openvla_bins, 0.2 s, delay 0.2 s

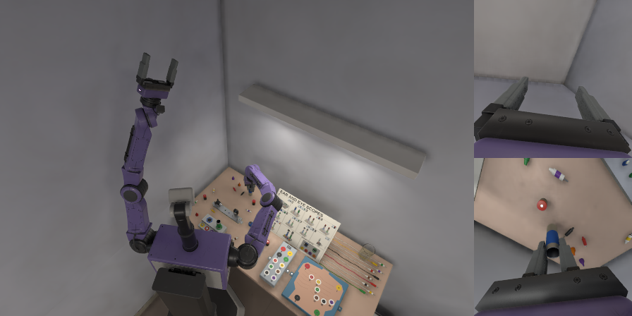R 92 198 1818, -2 56 83, -98 14 -12, 25. L -246 -315 870, 37 -82 -43, 65 -10 75, 94. Base. Camera 1577, -1 -68 -73

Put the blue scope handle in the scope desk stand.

96 143 110 128 119 118 0 128 128 128 128 128 128 255 128 128 128
